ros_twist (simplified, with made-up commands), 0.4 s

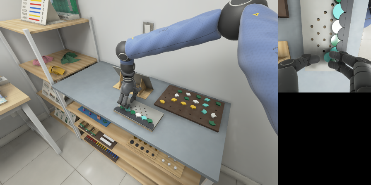R 747 153 45, -3 1 -100, -88 47 3, 22, tips 0 -24 159, 15 21 160, -15 21 160. Camera 143 10 630, 78 10 -62, 13 -99 0

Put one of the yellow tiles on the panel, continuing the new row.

twist: {linear: {x: 0.068, y: -0.187, z: 0.032}, angular: {x: 0.01, y: -0.01, z: -0.19}}
gripper: {position: 0.022}
thumb: {thumb_x: 0.000, thumb_y: 0.000, thumb_z: 0.000}
index: {index_x: 0.000, index_y: 0.000, index_z: 0.000}
middle: {middle_x: 0.000, middle_y: 0.000, middle_z: 0.000}
